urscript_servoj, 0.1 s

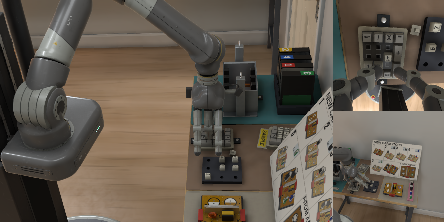R joints -88 51 -71 115 33 69 50, 465 241 55, 2 -10 -99, 22 -97 10, 19, tips 0 -23 175, 30 118 163, 0 20 178, -30 117 163. Torso joints 687. Camera 812 -1008 1180, -28 73 -63, 95 30 -7
servoj([-1.5375, 0.8981, -1.2475, 2.0101, 0.5782, 1.1990, 0.8643])
rq_move(223)
set_thumb([0.000, -0.023, 0.175])
set_index([0.030, 0.118, 0.163])
set_middle([0.000, 0.020, 0.178])
set_ring([-0.030, 0.117, 0.163])
set_torso([0.687])

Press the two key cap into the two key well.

servoj([-1.5177, 0.9290, -1.2203, 2.0101, 0.6026, 1.1736, 0.8633])
rq_move(222)
set_thumb([0.000, -0.022, 0.175])
set_index([0.030, 0.124, 0.158])
set_middle([0.000, 0.020, 0.177])
set_ring([-0.030, 0.124, 0.158])
